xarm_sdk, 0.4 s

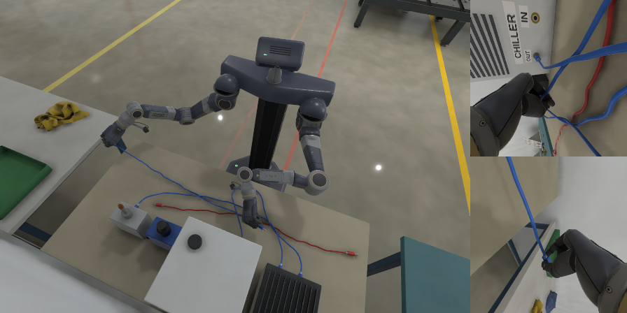R 469 -705 94, 13 -73 -67, 98 18 0, 3, tips 15 35 124, 15 61 126, 7 45 62, -10 43 56, -22 42 51. L 566 151 53, 9 74 -67, -99 12 0, 0, tips 8 -51 119, 19 -42 120, 7 -45 63, -10 -42 56, -22 -42 50. Base. Camera 945 148 1058, -55 -19 -81, -37 93 4
right.set_servo_cartesian([468.6, -705.1, 94.5, -180.0, 47.6, 100.5])
right.set_gripper_position(29)
right.move_thumb(14.5, 34.6, 124.1)
right.move_index(15.4, 60.7, 125.7)
right.move_middle(6.6, 45.1, 62.1)
right.move_ring(-10.4, 43.1, 55.7)
right.move_little(-22.0, 41.6, 51.1)
left.set_servo_cartesian([566.1, 150.8, 53.4, -179.6, 47.8, -96.6])
left.set_gripper_position(0)
left.move_thumb(8.5, -50.9, 119.0)
left.move_index(18.8, -41.6, 120.0)
left.move_middle(6.6, -45.0, 62.6)
left.move_ring(-10.3, -42.5, 55.6)
left.move_little(-21.9, -41.8, 50.4)
base.move(0.0, 0.0, 0.0)

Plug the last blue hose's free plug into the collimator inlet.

right.set_servo_cartesian([459.5, -704.6, 130.5, -179.6, 44.7, 105.6])
right.set_gripper_position(0)
right.move_thumb(14.9, 48.3, 119.3)
right.move_index(17.6, 47.0, 121.3)
right.move_middle(6.5, 45.2, 62.2)
right.move_ring(-10.6, 43.5, 55.5)
right.move_little(-21.5, 41.4, 51.5)
left.set_servo_cartesian([519.5, 149.3, 127.8, -180.2, 44.8, -101.4])
left.move_thumb(16.9, -62.1, 114.3)
left.move_index(20.6, -34.0, 116.5)
left.move_middle(6.6, -44.9, 62.5)
left.move_ring(-9.8, -43.1, 55.0)
left.move_little(-21.2, -41.0, 51.0)
